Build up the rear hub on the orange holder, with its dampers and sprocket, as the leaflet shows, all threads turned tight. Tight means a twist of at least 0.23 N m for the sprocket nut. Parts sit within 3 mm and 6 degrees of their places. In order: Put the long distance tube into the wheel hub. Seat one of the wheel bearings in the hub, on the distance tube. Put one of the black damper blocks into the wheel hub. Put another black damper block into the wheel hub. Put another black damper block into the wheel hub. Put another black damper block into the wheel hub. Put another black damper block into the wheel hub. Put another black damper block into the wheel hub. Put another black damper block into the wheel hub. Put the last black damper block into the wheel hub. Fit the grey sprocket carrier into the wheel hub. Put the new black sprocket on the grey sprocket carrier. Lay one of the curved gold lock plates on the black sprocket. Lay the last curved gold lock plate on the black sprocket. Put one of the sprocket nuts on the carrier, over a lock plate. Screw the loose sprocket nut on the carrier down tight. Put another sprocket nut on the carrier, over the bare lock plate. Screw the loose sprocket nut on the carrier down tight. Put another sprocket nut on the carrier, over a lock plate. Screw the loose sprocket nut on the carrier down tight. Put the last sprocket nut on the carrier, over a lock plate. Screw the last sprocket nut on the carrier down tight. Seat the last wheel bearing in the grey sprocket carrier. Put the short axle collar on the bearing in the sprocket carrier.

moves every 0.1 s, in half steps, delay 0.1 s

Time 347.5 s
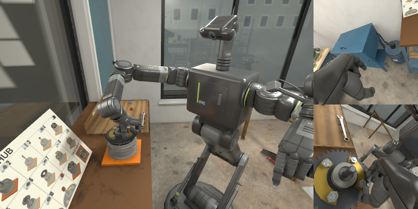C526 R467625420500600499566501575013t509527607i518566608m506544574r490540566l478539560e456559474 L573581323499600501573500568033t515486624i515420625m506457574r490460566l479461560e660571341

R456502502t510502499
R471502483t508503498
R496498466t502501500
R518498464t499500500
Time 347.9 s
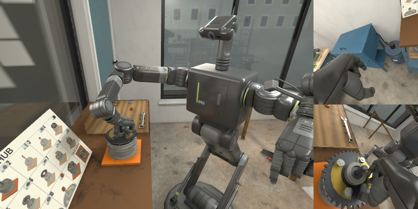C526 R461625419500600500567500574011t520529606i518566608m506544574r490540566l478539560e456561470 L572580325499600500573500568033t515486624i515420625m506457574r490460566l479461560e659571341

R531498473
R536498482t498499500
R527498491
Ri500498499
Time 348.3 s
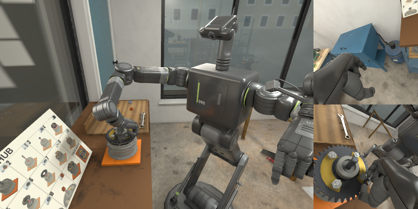C526 R467625414499600500567501575012t518529606i518566608m506544574r490540566l478539560e457561467 L573581324499600501573500568033t515486624i515420625m506457574r490460566l479461560e660571341

hold
hold
Ri500500501
R501500506i500500501e499492503
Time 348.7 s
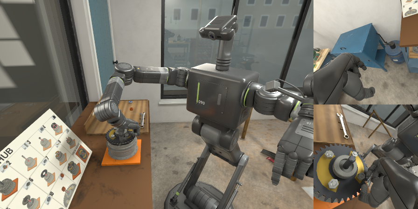C526 R467625415500600500567501574012t517528606i518565608m506544574r490540566l478539560e457561467 L573581324499600500573500568033t515486624i515420625m506457574r490460566l479461560e660571341

R508500525i499500500
R511498544i500500499
R499498547
R479498538
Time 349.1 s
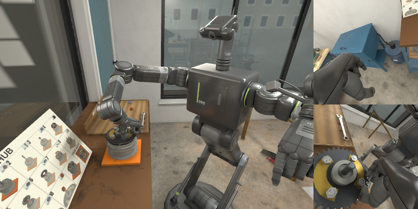C526 R468625420499600499566501575013t513527607i518566608m506544574r490540566l478539560e456560473 L573581324499600501573500568033t515486624i515420625m506457574r490460566l479461560e660570341

R464500522t505502499
R456502511
R465502493t510504497
R484498472t503502499e507498465
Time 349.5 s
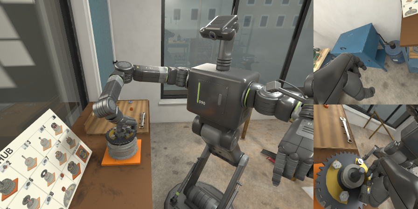C526 R461625421500600500567500574012t518528606i518566608m506544574r490540566l478539560e456561474 L572581324499600500573500568033t515486624i515420625m506457574r490460566l479461560e659571341

R508498462t500501500e509496460
R524498468e508496471
R538498481t498499500e504498489
R538498501i500496499e498498505
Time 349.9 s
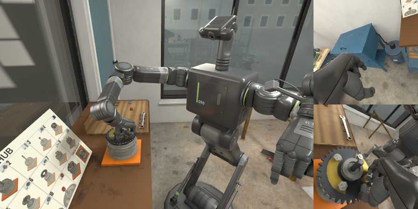C526 R465625416500600500567501575012t518529606i517568608m506544574r490540566l478539560e457560468 L573581324499600500573500568033t515486624i515420625m506457574r490460566l479461560e660570341

R530500523e496496524
R513500538i500499500
R493498539
R477498534
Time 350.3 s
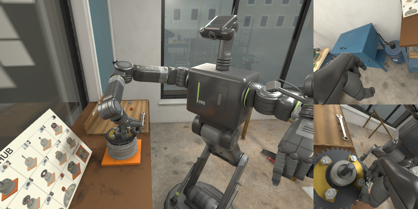C526 R469625420499600499566501575012t513528607i518565608m506544574r490540566l478539560e456560473 L573581324499600501573500568033t515486624i515420625m506457574r490460566l479461560e660570341

R462500523t505501500
R454502510t509501499
R461502493t512503498
R482500473t505502499
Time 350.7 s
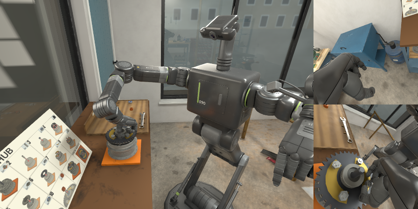C526 R461625421500600500567500574012t519528606i518565608m506544574r490540566l478539560e456561473 L572581324499600500573500568033t515486624i515420625m506457574r490460566l479461560e659571341

R506498463t499500500e509496460
R526498467
R538496483
R542498499
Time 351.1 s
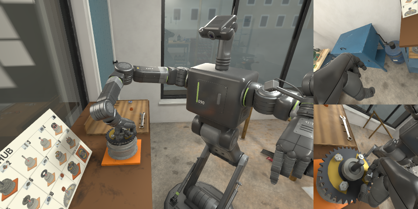C526 R465625416500600499567501575012t518529606i517567608m506544574r490540566l478539560e457560468 L572581324499600500573500568033t515486624i515420625m506457574r490460566l479461560e660570341

R527498522i500497499
R512500537i500499500
R494498541
R478500536
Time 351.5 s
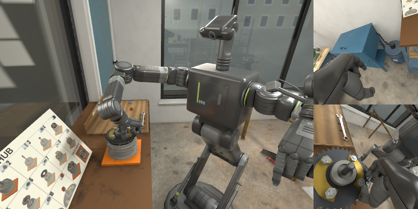C526 R469625420499600499566501575013t513527607i518566608m506544574r490540566l478539560e456560473 L573581324499600501573500568033t515486624i515420625m506457574r490460566l479461560e660570341

R462500523e499496512
R455502509t509502499
R463502494t511503498
R484500472t504502499
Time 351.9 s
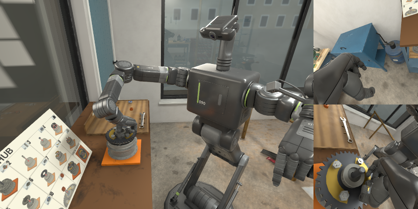C526 R461626421500600500567500574011t518529606i518566608m506544574r490540566l478539560e456560473 L572581324499600500573500568033t515486624i515420625m506457574r490460566l479461560e659571340

R507498465t499500500
R526498467
R538498483
R542498499
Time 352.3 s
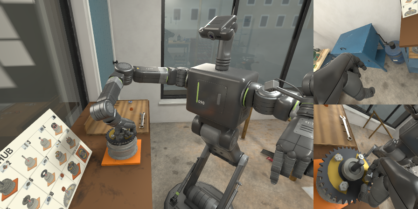C526 R465626416500600499567501575012t518529606i517567609m506544574r490540566l478539560e457561468 L572581324499600500573500568033t515486624i515420625m506457574r490460566l479461560e660571341

R530498523i500497499e494492523
R512498537i500499499e495490534
R491498540
R475500535
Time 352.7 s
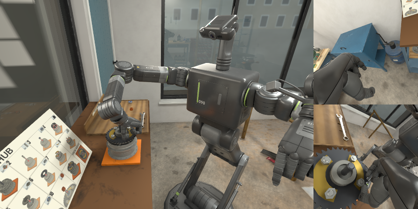C526 R469625420499600499566501575012t513528607i518565607m506544574r490540566l478539560e456560473 L573581324499600501573500568033t515486624i515420625m506457574r490460566l479461560e660570341

R462502523
R456502511t509501499
R463502494t511502498
R482500473
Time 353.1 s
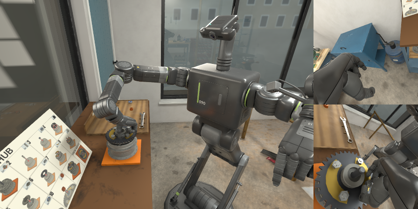C526 R462626421500600500567500575012t517528607i518565607m506544574r490540566l478539560e455560474 L573581324499600501573500568033t515486624i515420625m506457574r490460566l479461560e659571341

R506498463t500501500
R526498467t498500500e508494471
R538498483
R541498497
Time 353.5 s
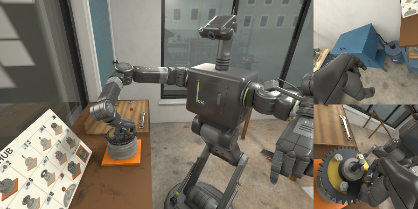C526 R465626416500600499567501575012t518529606i517567608m506544574r490540566l478539560e457560468 L572581324499600500573500568033t515486624i515420625m506457574r490460566l479461560e660570341

R529498521
R513498536i500499500
R492500542
R476500537
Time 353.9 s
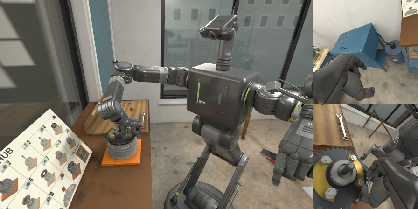C526 R469625420499600499566501575012t514528607i518566608m506544574r490540566l478539560e456560473 L573581324499600501573500568033t515486624i515420625m506457574r490460566l479461560e660570341

R462500523
R455502509t509501500e499500498
R461502493t511502499e504498478
R480500474t505501499
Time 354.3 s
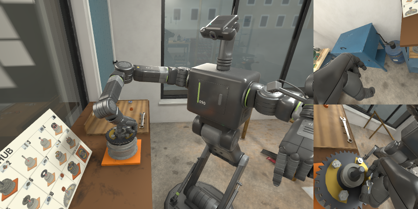C526 R461626421500600500567500574011t518529607i518565608m506544574r490540566l478539560e456561473 L572581324499600500573500568033t515486624i515420625m506457574r490460566l479461560e659571340

R507498465t500500499
R526498467t499500500
R538498477t498500500
R535498485
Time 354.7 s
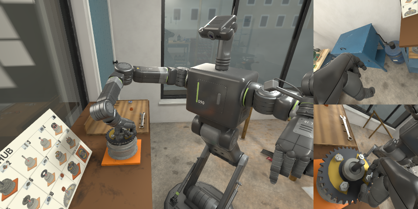C526 R464626416500600499567501575012t518529606i517568608m506544574r490540566l478539560e457561468 L572581324499600500573500568033t515486624i515420625m506457574r490460566l479461560e660570341

R521498496i500497499
hold
hold
hold
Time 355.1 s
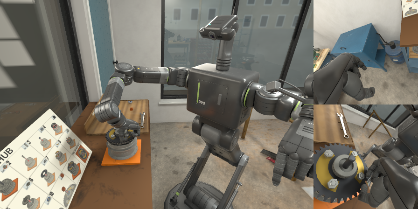C526 R467626415499600500567501575011t517529606i518565608m506544574r490540566l478539560e457561467 L573581324499600501573500568033t515486624i515420625m506457574r490460566l479461560e660570341

hold
R507500523
R513500543e489494541
R497498548e492492547
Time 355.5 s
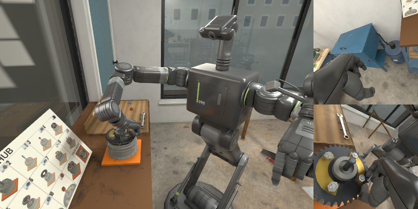C526 R468626418499600499567501575012t517528606i518565608m506544574r490540566l478539560e456561471 L573581324499600501573500568033t515486624i515420625m506457574r490460566l479461560e660570341

R480498539e495496530
R462500523t504502499e497500517
R456502511t509503499e500502496
R465502493t510504498
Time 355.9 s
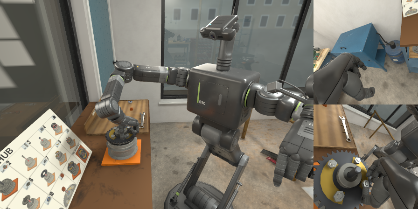C526 R463626422500600500566500575012t516527607i518565608m506544574r490540566l478539560e455560474 L573581323499600501573500568033t515486624i515420625m506457574r490460566l479461560e659571341

R486498471t503502499
R508496462t500500499
R524498468t498499500
R538500483
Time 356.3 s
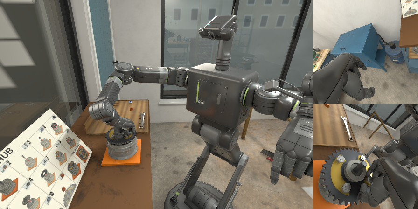C526 R462626418500600500567500574012t519529606i518568608m506544574r490540566l478539560e456561470 L572581324499600500573500568033t515486624i515420625m506457574r490460566l479461560e660570341

R539500498
R529498521
R513498538e491494536
R492498542e494492537
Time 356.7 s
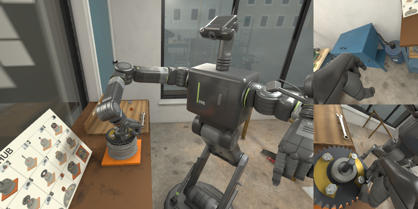C526 R469626418499600499567501575012t516528606i518565608m506544574r490540566l478539560e456561472 L573581323499600501573500568033t515486624i515420625m506457574r490460566l479461560e660570341

R476500537e496496527
R462502523
R454502510t509501499
R462502495t512502498
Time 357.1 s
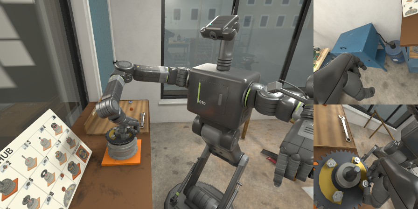C526 R463626421499600500566501575013t515527607i518565608m506544574r490540566l478539560e455560474 L573581323499600501573500568033t515486624i515420625m506457574r490460566l479461560e659571341

R482500473
R509498464t500501500
R526498467t498500501
R538498481i500499500
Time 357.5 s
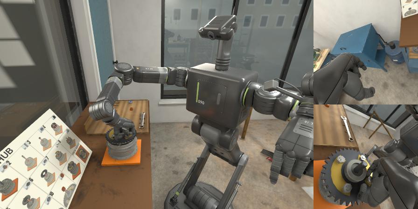C526 R463626417500600500567500574012t519529606i518568608m506544574r490540566l478539560e457562469 L572581324499600500573500568033t515486624i515420625m506457574r490460566l479461560e660570341

R539498498e499490503
R527498522
R513498538
R494498541
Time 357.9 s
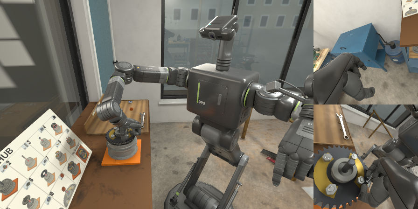C526 R469626419499600499567501575012t516528607i518566608m506544574r490540566l478539560e456560471 L573581323499600501573500568033t515486624i515420625m506457574r490460566l479461560e660571341

R477500534
R462500522
R454502510t509502498
R463502494t511503497
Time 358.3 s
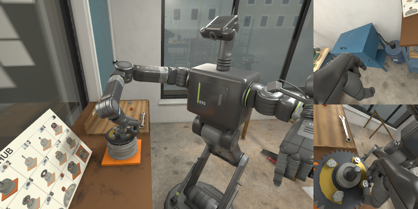C526 R463626421499600500566501575012t516528607i518566608m506544574r490540566l478539560e455561474 L573581323499600501573500568033t515486624i515420625m506457574r490460566l479461560e659571341

R482500473
R509498464t499500500e509494460
R524498468
R538496483t498499501
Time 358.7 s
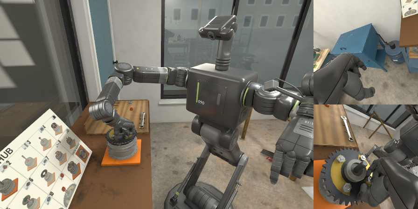C526 R462626417500600500567500574012t518529606i518569609m506544574r490540566l478539560e457561468 L572580324499600500573500568033t515486624i515420625m506457574r490460566l479461560e660570341

R541498497i499496499
R529500521
R512500537i500499500
R492498542
